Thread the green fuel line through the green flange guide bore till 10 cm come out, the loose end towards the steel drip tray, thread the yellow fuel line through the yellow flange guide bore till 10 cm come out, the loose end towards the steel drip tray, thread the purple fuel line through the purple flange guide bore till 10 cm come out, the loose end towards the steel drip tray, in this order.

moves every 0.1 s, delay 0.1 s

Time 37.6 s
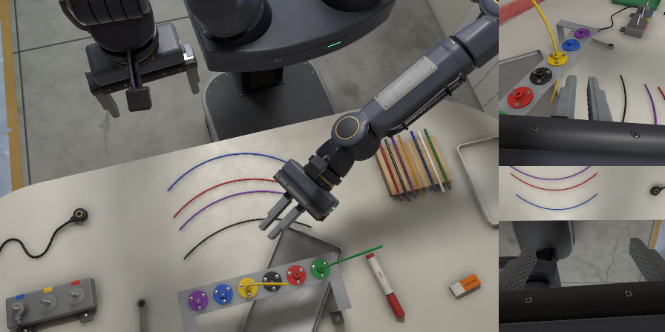C570 R464643332500600500405500469110e450580409 L506697294432542440439513578012e603636369

L512511526507522476500
L512513525507520475500
L512515524507518475500
L512517524508518474500
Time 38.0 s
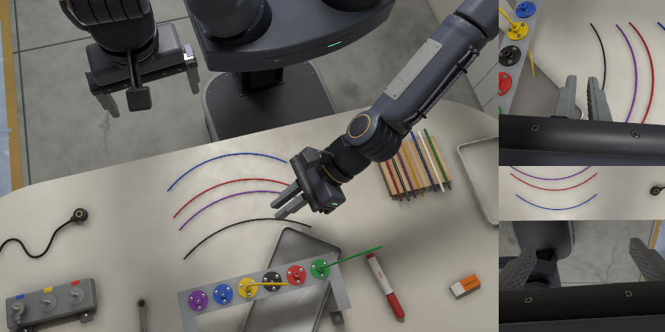C570 R464643332500600500405500469110e450580409 L511703305437570467473520594012e594621373

L512519524508517473500
L512522523507516472500
L511524521506515472500
L509524517504514474500
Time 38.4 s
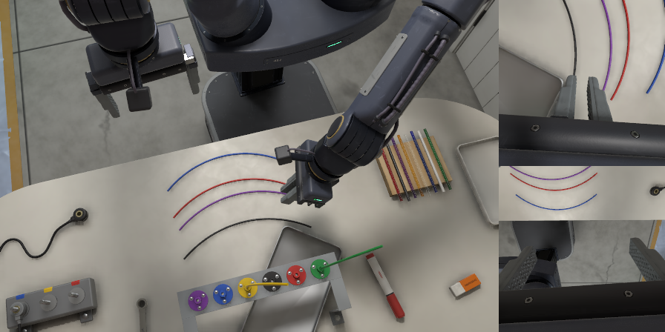C570 R464643332500600500405500469110e450580409 L516711315463592489505514599012e579615373

L507523513503513478500
L505522510503509483500
L504521507502504489500
L502517505501502494500
